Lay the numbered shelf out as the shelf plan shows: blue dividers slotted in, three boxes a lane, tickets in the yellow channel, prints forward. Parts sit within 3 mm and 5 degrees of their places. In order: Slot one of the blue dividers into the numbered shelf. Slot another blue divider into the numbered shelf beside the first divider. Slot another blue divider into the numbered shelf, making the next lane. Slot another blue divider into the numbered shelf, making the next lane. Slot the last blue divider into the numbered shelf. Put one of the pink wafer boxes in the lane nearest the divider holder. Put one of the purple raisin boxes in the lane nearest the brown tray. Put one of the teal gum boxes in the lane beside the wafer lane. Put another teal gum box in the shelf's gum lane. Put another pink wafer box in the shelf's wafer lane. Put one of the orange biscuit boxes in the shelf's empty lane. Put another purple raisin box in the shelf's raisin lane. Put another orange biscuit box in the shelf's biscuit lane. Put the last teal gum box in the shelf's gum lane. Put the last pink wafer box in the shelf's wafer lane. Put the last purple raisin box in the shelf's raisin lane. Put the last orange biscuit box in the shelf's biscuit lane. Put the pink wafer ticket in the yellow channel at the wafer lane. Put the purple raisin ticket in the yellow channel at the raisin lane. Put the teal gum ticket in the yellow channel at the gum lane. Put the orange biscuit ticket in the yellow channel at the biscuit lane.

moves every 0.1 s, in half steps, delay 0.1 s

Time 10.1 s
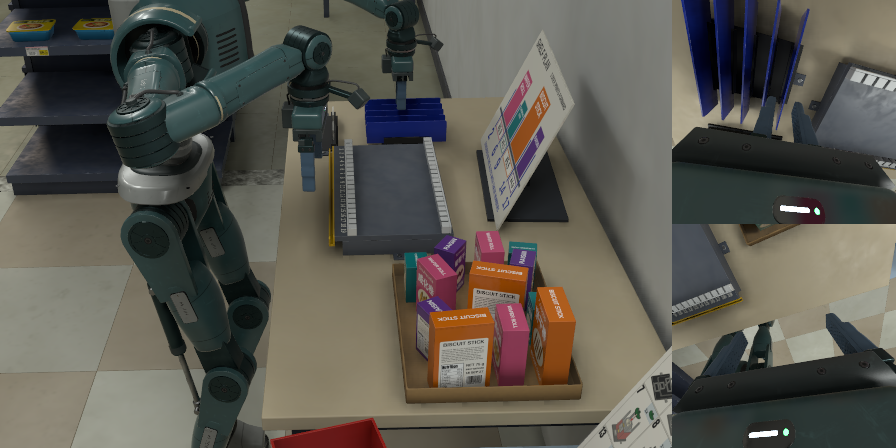C531 R491677585500600500492500400110e434635538 L536718741499600500502500400024e482646790

L502554499
L500542500
L500522500
hold
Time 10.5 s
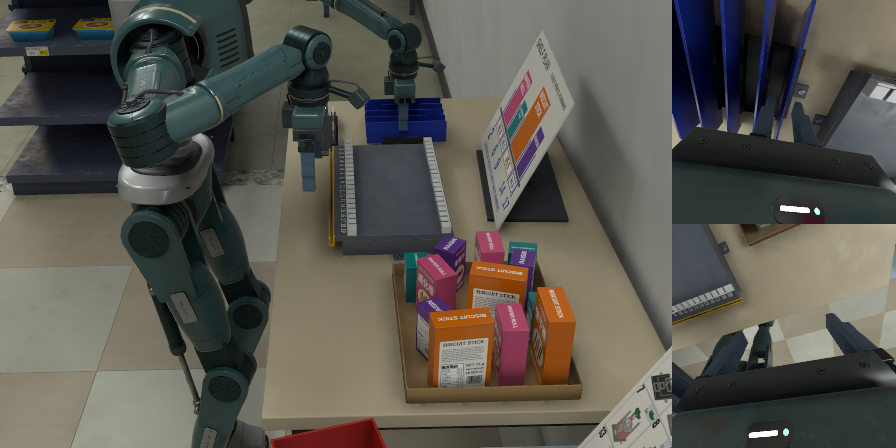C531 R491677585500600500492500400110e434635538 L536730741499600501501501400024e483651788

hold
L500500500500500500476
hold
hold
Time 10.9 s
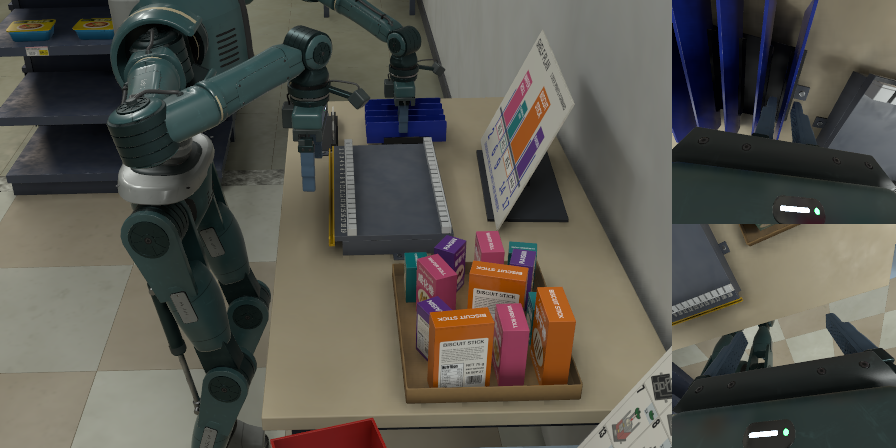C531 R491677585500600500492500400110e434635538 L537731741499600501501501400016e483651788

hold
hold
hold
L500496500
